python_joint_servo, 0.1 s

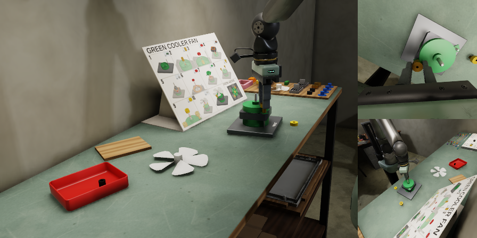R joints 33 15 18 123 -7 43 -49, 423 -119 94, 0 0 -100, 61 -79 0, 24. Torso joints 508. Base. Camera 79 846 404, 53 -78 -33, -84 -54 -7
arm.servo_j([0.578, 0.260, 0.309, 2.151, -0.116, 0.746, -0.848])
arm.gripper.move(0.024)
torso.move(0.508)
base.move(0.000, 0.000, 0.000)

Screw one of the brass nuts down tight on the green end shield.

arm.servo_j([0.497, 0.254, 0.218, 2.151, -0.080, 0.744, -0.410])
arm.gripper.move(0.000)
